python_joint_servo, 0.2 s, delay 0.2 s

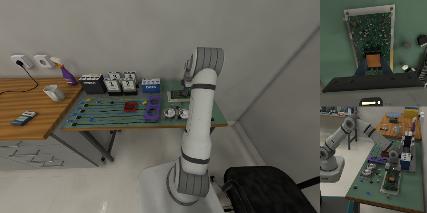R joints 23 36 86 0 58 -101, 615 -231 40, 0 0 -100, -98 21 0, 39. Torso joints 408. Camera 1 131 590, 67 -17 -72, -24 -97 0
arm.servo_j([0.394, 0.634, 1.499, 0.001, 1.006, -1.757])
arm.gripper.move(0.039)
torso.move(0.408)

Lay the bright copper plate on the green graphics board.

arm.servo_j([0.394, 0.635, 1.500, 0.002, 1.003, -1.753])
arm.gripper.move(0.054)
